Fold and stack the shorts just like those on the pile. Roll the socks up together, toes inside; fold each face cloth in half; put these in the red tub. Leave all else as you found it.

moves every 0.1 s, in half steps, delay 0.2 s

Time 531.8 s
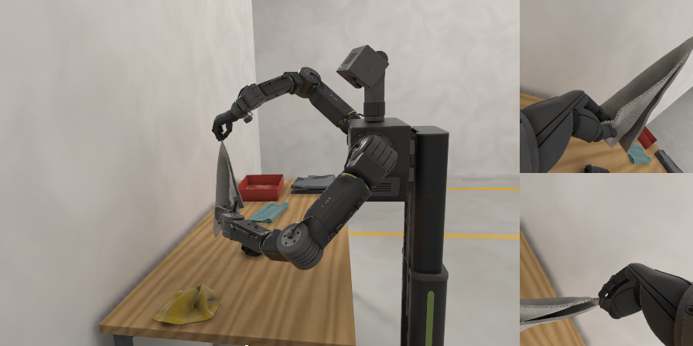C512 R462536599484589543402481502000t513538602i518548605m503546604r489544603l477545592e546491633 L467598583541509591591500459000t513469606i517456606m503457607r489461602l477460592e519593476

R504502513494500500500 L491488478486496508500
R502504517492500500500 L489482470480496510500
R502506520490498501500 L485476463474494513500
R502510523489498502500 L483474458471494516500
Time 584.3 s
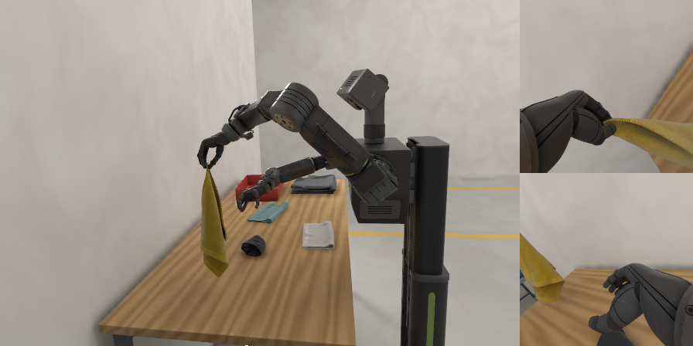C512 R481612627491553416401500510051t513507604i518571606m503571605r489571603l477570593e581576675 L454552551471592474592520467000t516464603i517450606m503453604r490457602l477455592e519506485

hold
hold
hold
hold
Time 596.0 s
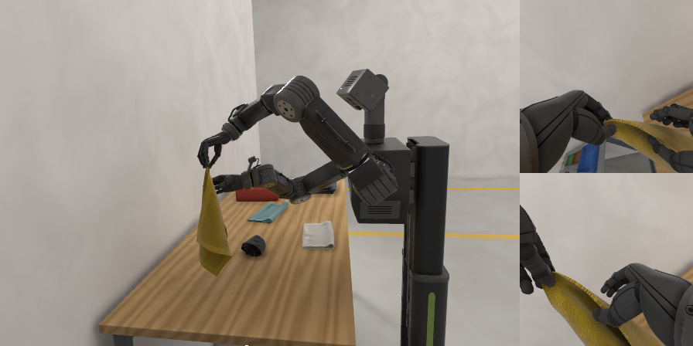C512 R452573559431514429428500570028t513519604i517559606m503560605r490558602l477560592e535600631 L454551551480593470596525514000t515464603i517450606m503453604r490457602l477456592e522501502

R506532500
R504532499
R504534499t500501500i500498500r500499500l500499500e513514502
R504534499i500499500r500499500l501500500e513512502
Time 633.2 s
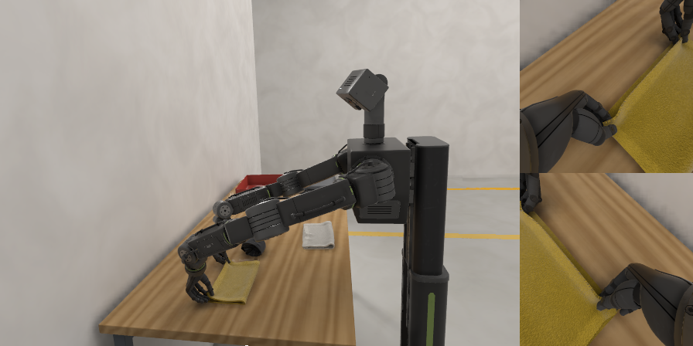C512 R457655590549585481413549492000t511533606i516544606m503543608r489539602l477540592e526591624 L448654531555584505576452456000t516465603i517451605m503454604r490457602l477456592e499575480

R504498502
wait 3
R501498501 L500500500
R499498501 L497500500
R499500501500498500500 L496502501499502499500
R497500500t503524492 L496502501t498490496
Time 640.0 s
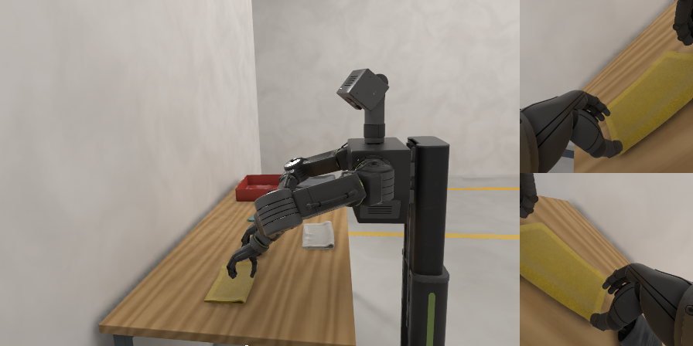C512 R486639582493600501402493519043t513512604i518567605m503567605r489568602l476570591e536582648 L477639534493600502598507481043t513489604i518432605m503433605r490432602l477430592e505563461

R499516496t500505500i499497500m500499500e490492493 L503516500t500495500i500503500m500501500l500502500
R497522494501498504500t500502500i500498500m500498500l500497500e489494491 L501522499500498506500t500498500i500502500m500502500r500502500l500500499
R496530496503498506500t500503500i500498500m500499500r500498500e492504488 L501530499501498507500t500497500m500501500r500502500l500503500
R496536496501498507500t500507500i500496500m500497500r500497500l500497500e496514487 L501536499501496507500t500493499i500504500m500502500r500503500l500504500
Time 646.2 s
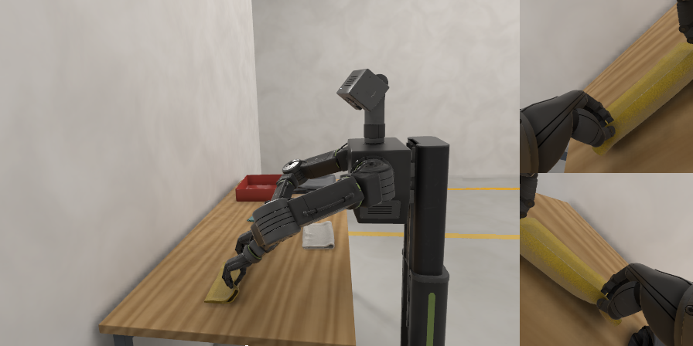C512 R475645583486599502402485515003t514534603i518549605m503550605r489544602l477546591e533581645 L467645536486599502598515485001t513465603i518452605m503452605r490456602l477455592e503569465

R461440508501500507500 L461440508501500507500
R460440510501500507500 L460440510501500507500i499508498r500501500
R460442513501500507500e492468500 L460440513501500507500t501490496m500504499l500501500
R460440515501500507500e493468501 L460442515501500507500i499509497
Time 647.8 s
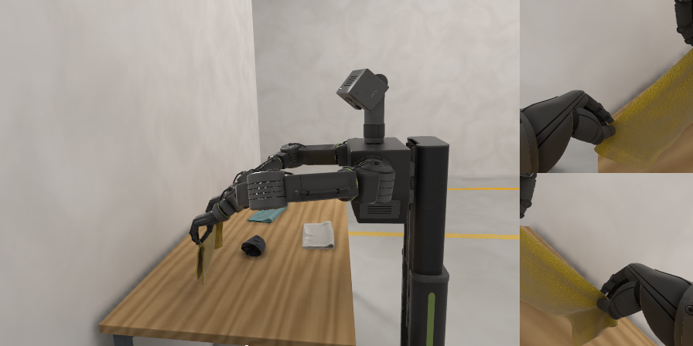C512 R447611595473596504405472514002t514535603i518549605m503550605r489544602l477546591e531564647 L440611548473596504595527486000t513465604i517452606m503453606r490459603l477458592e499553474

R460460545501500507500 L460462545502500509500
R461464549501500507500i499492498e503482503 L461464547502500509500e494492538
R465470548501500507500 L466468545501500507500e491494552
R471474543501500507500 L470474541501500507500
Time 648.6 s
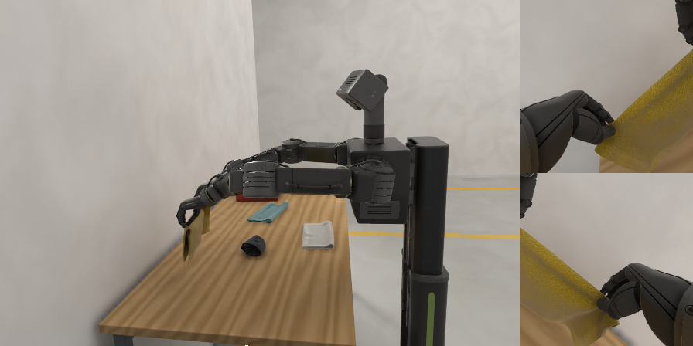C512 R436601608467594505407467514002t514534603i518549605m503549605r489544602l477546591e533560649 L429602561467594505593533486000t513465604i517452606m503453606r490459603l477458592e496550488

hold
R503498500 L501498499
L501498499
hold
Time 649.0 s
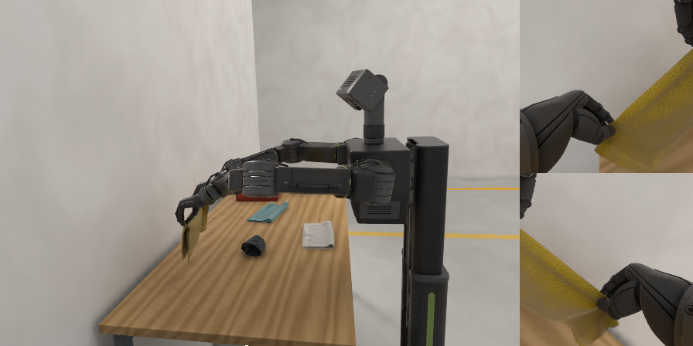C512 R435601609466594505407466514002t514534603i518549605m504549605r489544602l477545591e533560649 L428601562467594505593534486000t513465604i517452606m503453606r490459603l477458592e496550489

hold
hold
hold
hold
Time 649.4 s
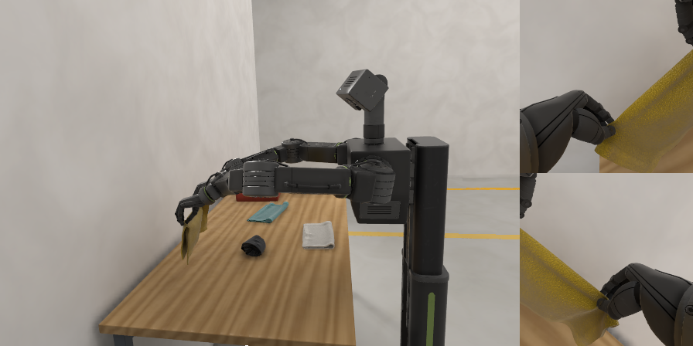C512 R435601609466594505407466514002t514534603i518549605m504549605r489543602l477545591e533560649 L428601562467594505593534486000t513465604i517452606m503453606r490459603l477458592e496550489

hold
hold
hold
hold
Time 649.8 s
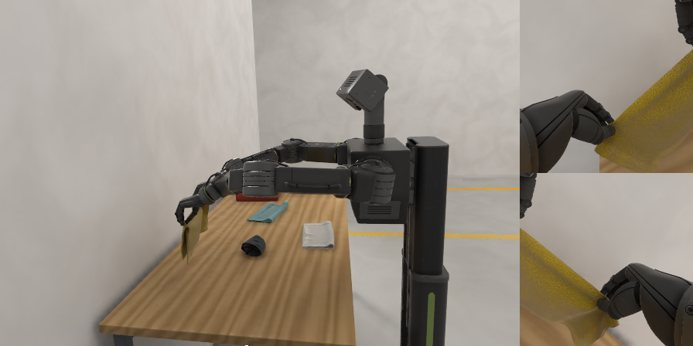C512 R435601609466594505407466514002t514534603i518549605m504549605r489544602l477545591e533560649 L428601562467594505593534486000t513465604i517452606m503453606r490459603l477458592e496550489

hold
hold
hold
hold
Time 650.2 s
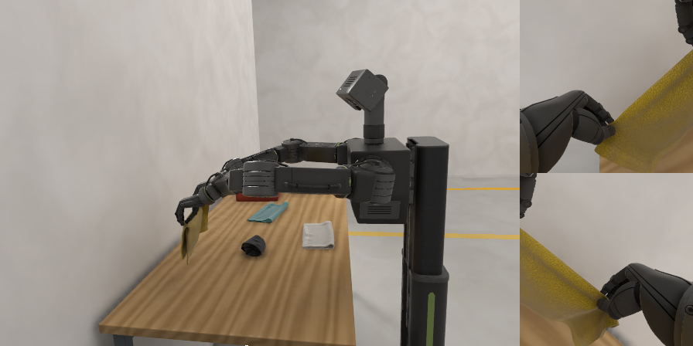C512 R435601609466594505407466514002t514534603i518549605m504549605r489543602l477545591e533560649 L428601562467594505593534486000t513465604i517452606m503453606r490459603l477458592e496550489

hold
hold
hold
hold
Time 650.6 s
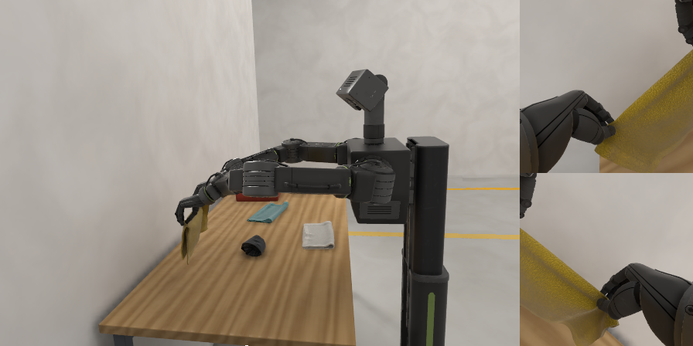C512 R435601609466594505407466514002t514534603i518549605m504549605r489543602l477545591e533560649 L428601562467594505593534486000t513465604i517452606m503453606r490459603l477458592e496550489

B500499500
B500496500
B500492500
B500487500
B500483500
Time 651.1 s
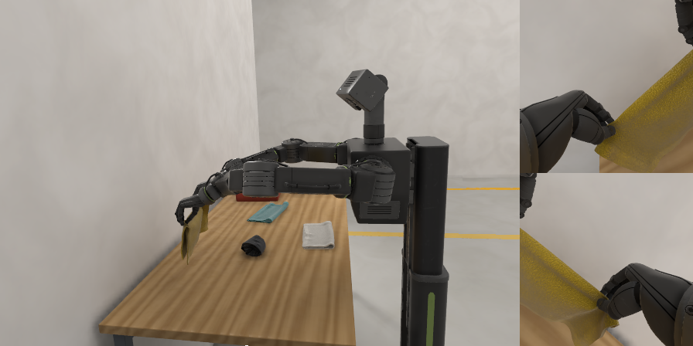C512 R435601609466594505407466514002t514534603i518549605m504549605r489543602l477545591e533560651 L428601563467594505593534486000t513465604i517452606m503453606r490459603l477458592e497550490

B500478500
B501474500
B501470501
B501467501
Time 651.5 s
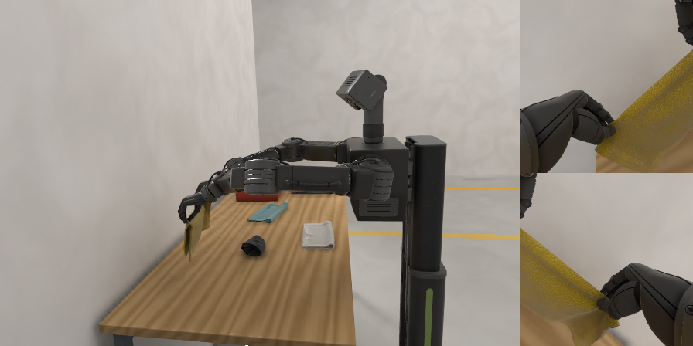C512 R437601617466594505407466514002t514534603i518549605m504549605r489543602l477545591e535560659 L430601570467594505593534486000t513465604i517452606m503453606r490459603l477458592e498550499

B500463500
B500459500
B501455501
B501451501
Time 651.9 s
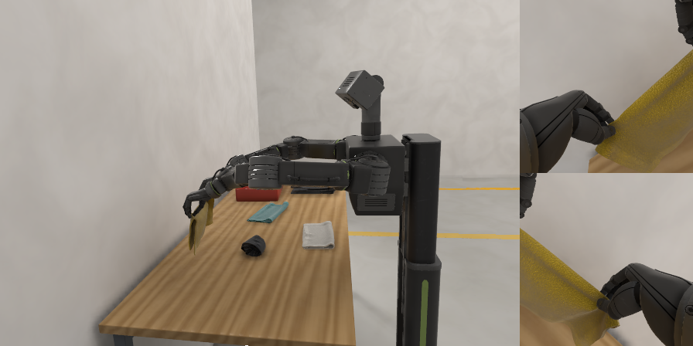C512 R439601631466594505407466513002t514534603i518549605m504549605r489543602l477545591e537560674 L432601585467594505593534486000t513465604i517452606m503453606r490459603l477458592e501550514

B501448500
B501445500
B501442501
B500440501
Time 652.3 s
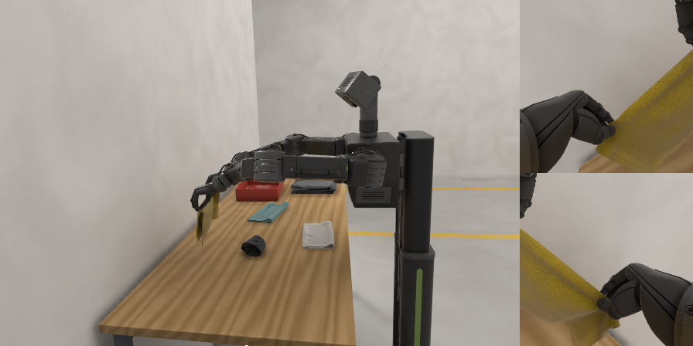C512 R443601652466594505407466513002t514534603i518549605m504549605r489543602l477545591e541560696 L436601605467594505593534486000t513465604i517452606m503453606r490459603l477458592e505550535

B501437500
B501435500
B501433501
B501432501
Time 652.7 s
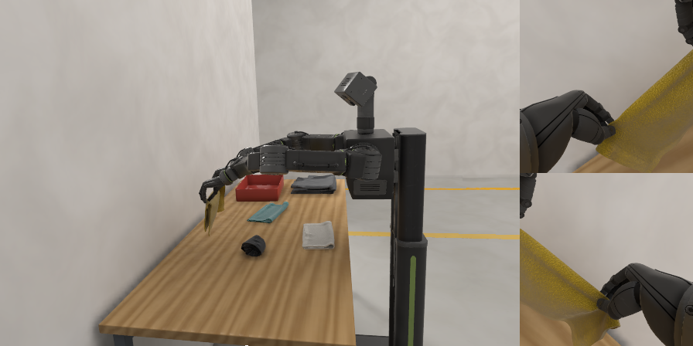C512 R448601677466594505407466513002t514534603i518549605m504549605r489543602l477545591e546560722 L441601631466594505593534487000t513465604i517452606m503453606r490459603l477458592e510550562

B501430501
B501429501
B501427501
B501427500
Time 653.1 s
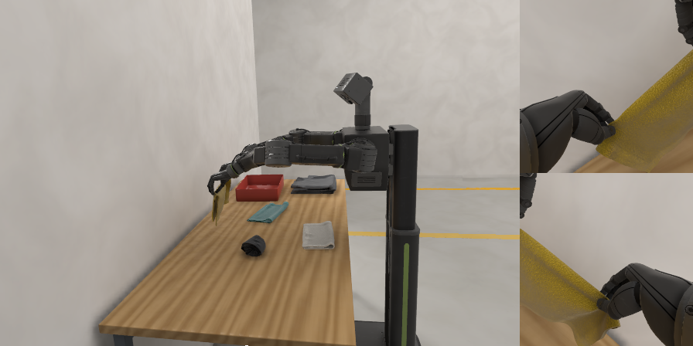C512 R452601706466594505407466513002t514534603i518549605m504549605r489543602l477545591e551560751 L446601659467594505593534487000t513465604i517452606m503453606r490459603l477458592e515550590

B501427500
B501427501
B501426501
B501427501
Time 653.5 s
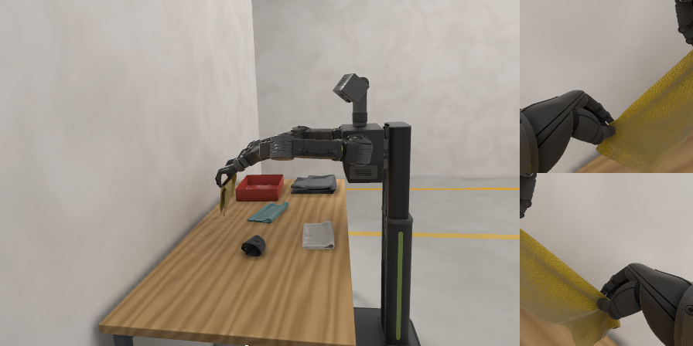C512 R458601737466594505407466513002t514534603i518549605m504549605r489543602l477545591e556560782 L452601690467594505593534487000t513465604i517452606m503453606r490459603l477458592e521550621

B501428501
B501428501
B501429501
B501431500
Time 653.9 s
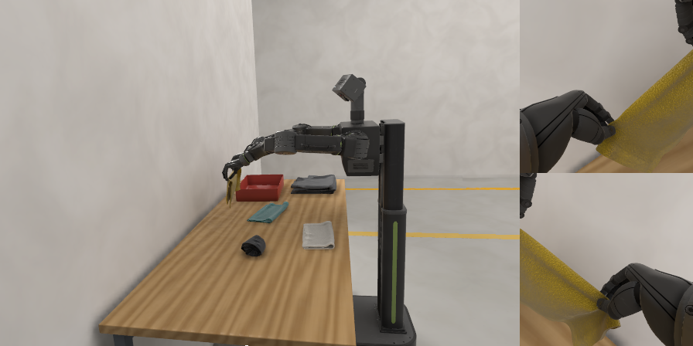C512 R463601767466594504407466512002t514534603i518549605m504549605r489543602l477545591e561560812 L457601720466594505593534487000t513465604i517452606m503453606r490459603l477458592e527550651

B501433500
B501435501
B501437501
B501439501
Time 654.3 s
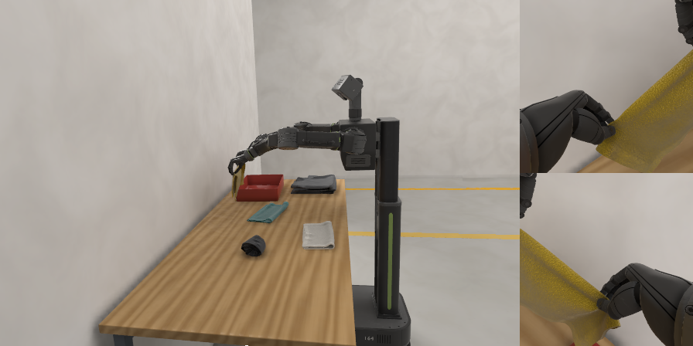C512 R468601796466594504407466512002t514534603i518549605m504549605r489543602l477545591e566560841 L462601749466594505593534487000t513465604i517452606m503453606r490459603l477458592e532550680

B501442500
B501445501
B501448501
B501451501
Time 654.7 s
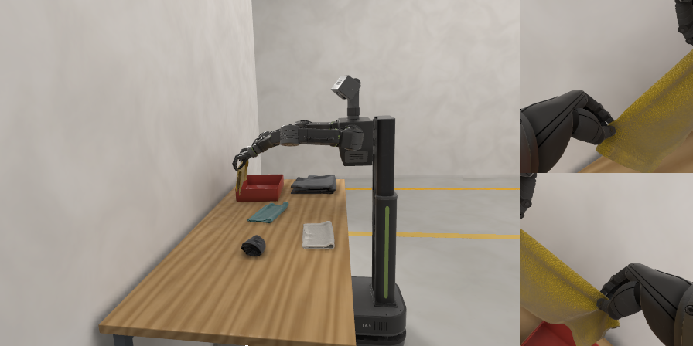C512 R472601821466594504407466512002t514534603i518549605m504549605r489543602l477545591e570560865 L466601774466594505593534487000t513465604i517452606m503453606r490459603l477458592e536550704

B501455500
B500458500
B500462500
B500465500
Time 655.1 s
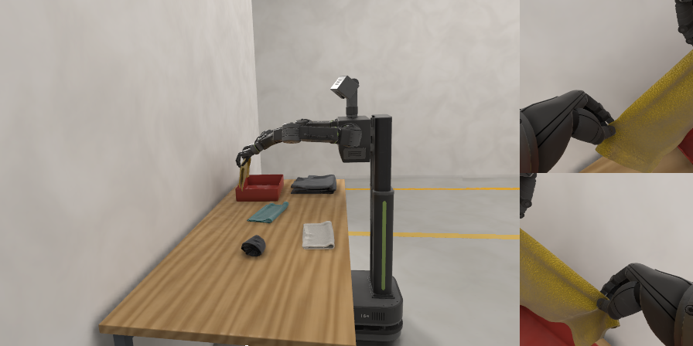C512 R475601841466594504407466512002t514534603i518549605m504549605r489543602l477545591e573560885 L469601794466594504593534488000t513465604i517452606m503453606r490459603l477458592e539550724

B501470500
B501474501
B501478501
B500482500
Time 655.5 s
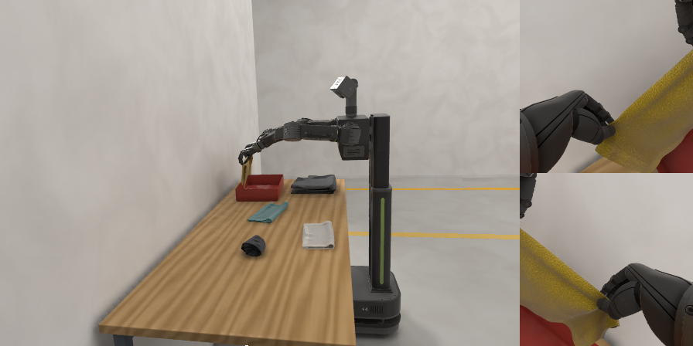C512 R478601855466594504407466512002t514534603i518549605m504549605r489543602l477545591e575560898 L472601808466594504593534488000t513465604i517452606m503453606r490459603l477458592e541550737

B500487500
B500491500
hold
hold
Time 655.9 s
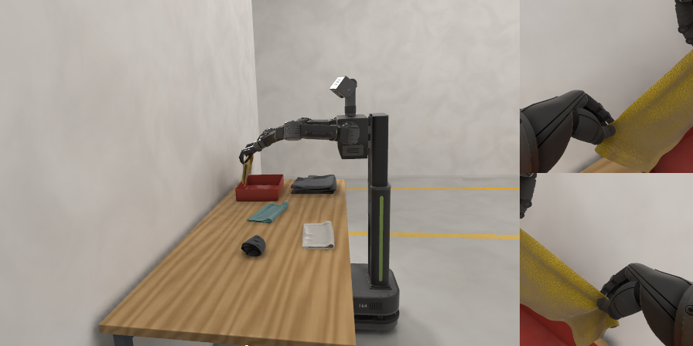C512 R479601861466594504407466512002t514534603i518549605m504549605r489543602l477545591e576560904 L473601815466594504593534488000t513465604i517452606m503453606r490459603l477458592e542550742

hold
hold
hold
hold
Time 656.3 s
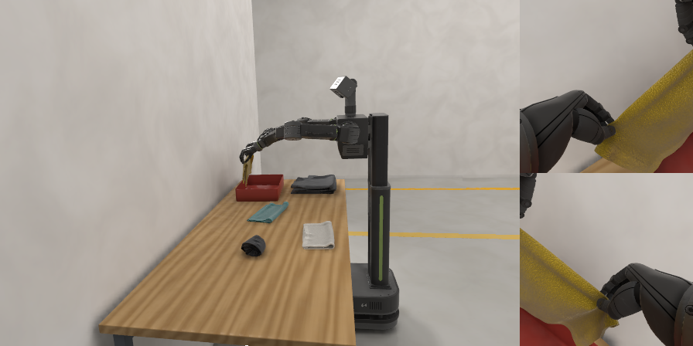C512 R479601861466594504407466512002t514534603i518549605m504549605r489543602l477545591e576560904 L473601815467594505593534488000t513465604i517452606m503453606r490459603l477458592e542550743

hold
hold
hold
hold
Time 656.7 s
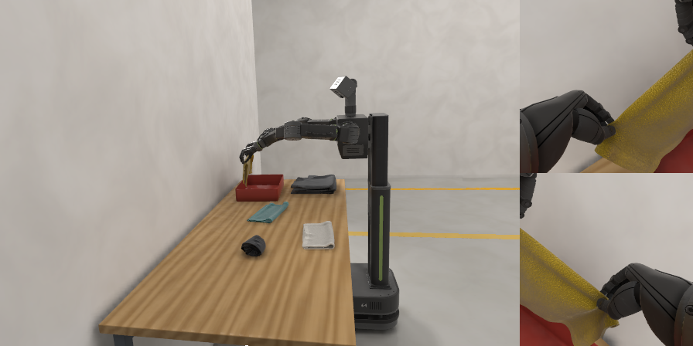C512 R479601862466594504407466512002t514534603i518549605m504549605r489543602l477545591e576560904 L473601815466594504593534488000t513465604i517452606m503453606r490459603l477458592e542550743

hold
hold
hold
hold
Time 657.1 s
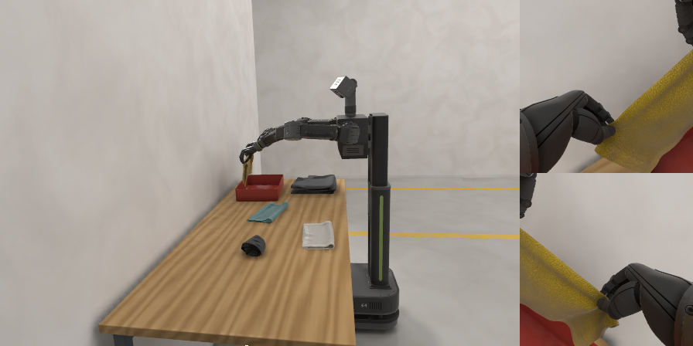C512 R479601862466594504407466512002t514534603i518549605m504549605r489543602l477545591e576560904 L473601815466594505593534488000t513465604i517452606m503453606r490459603l477458592e542550743

hold
hold
hold
hold
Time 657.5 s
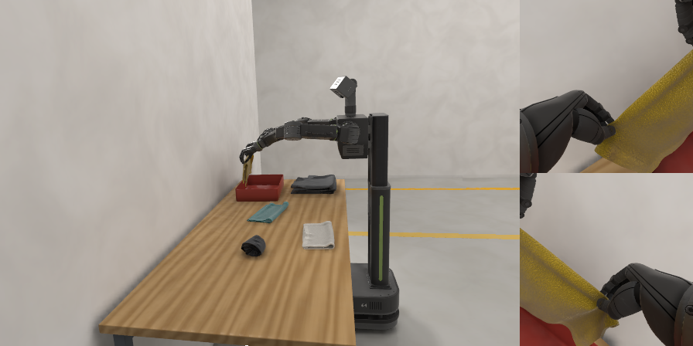C512 R479601862466594504407466512002t514534603i518549605m504549605r489543602l477545591e576560904 L473601815466594505593534488000t513465604i517452606m503453606r490459603l477458592e542550743

hold
hold
R503500503 L500500503
R502502509 L500502508
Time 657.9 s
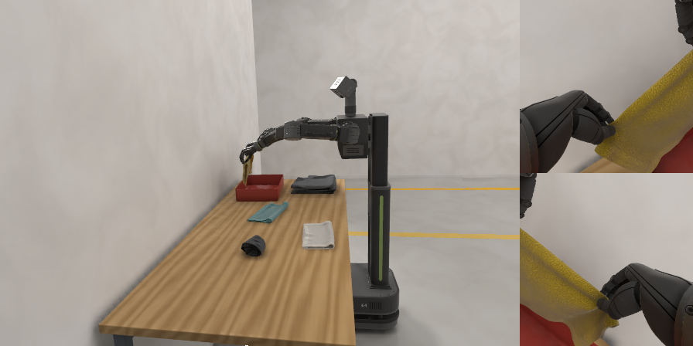C512 R479601862466594504407466512002t514534603i518549605m504549605r489543602l477545591e576560904 L473601815466594505593534488000t513465604i517452606m503453606r490459603l477458592e542550743

R501506516500502500500 L496506517500502500500
R501510521501504501500 L493510522500504503500
R499516528500506503500 L490514528
R499522531500506503500 L489520532500506503500
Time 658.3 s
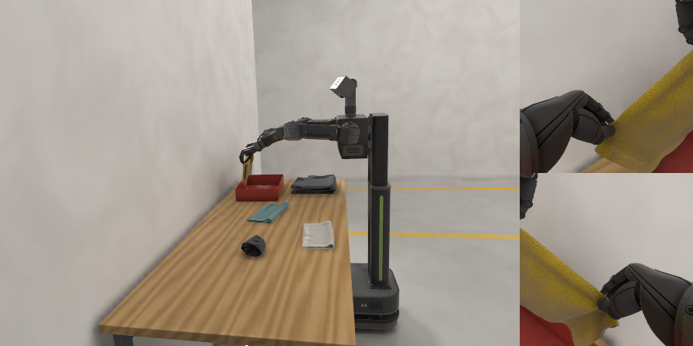C512 R479602863466594504407466512002t514534603i518549605m504549605r489543602l477545591e576561904 L472602816467594505593534487000t513465604i517452606m503453606r490459603l477458592e542551745

R495526529500506503500 L486524532500506503500
R492532524501506501500 L485530528500506503500
R489536518501504501500 L482534519
R485540511 L483538511503502503500
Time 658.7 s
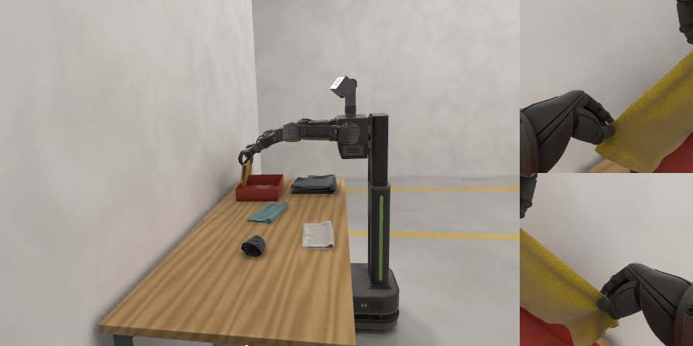C512 R478605868465594505408465515002t514534603i518549605m504549605r489543602l477545591e577563905 L470605821466594505592535485000t513465604i517452606m503453606r490459603l477458592e541554750

R484540506500502503500 L483542505503502503500
R484542504 L484542504
R486544502 L486544502e500528524
R489546500503500503500 L490546501500500503500
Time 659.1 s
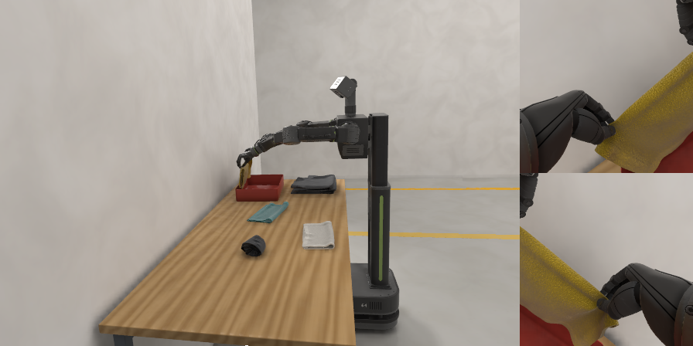C512 R475612870465593506408464517002t514534603i518549605m504549605r489543602l477545591e576567903 L467612824465593507592536484000t513465604i517452606m503453606r490459603l477458592e541559753

R494546500 L494546500
R501546499e492520486 L501546499
R510544496e498520491 L510544496
R517542495 L519542494
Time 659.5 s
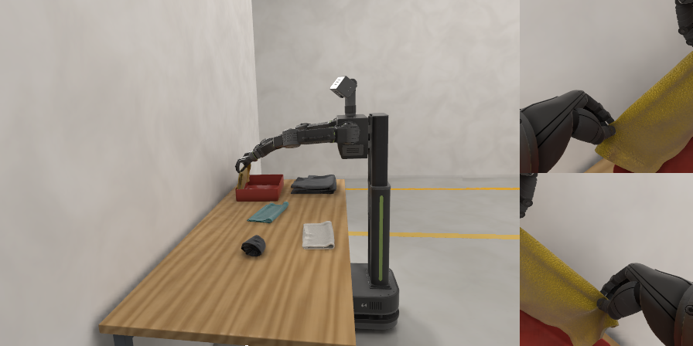C512 R473619870464593507409463517002t514534603i518549605m504549605r489544602l477545591e575571901 L465619824464593507591537483000t513465604i517452606m503453606r490459603l477458592e541564756

R527536494 L529536493
R534530493 L536530492
R541528492 L539528492
R541528492499500499500 L541528492
